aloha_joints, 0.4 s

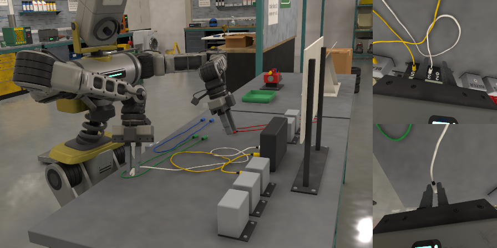R joints 112 39 -119 128 83 -84 147, 361 -194 74, 17 -29 -94, 87 50 0, 12. L joints 90 49 -91 116 70 -85 79, 462 188 96, 34 6 -94, -19 98 0, 31. Torso joints 389. Base. Camera 1069 -899 491, -57 77 -29, 81 58 -4
[1.577, 0.850, -1.581, 2.024, 1.226, -1.492, 1.378, 0.28, 1.963, 0.686, -2.084, 2.243, 1.456, -1.473, 2.558, 0.11, 0.389, 0.000, 0.000, 0.000]

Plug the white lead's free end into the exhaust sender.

[1.570, 0.942, -1.579, 2.067, 1.240, -1.425, 1.184, 0.28, 1.973, 0.702, -2.107, 2.162, 1.415, -1.411, 2.313, 0.00, 0.390, 0.000, 0.000, 0.000]
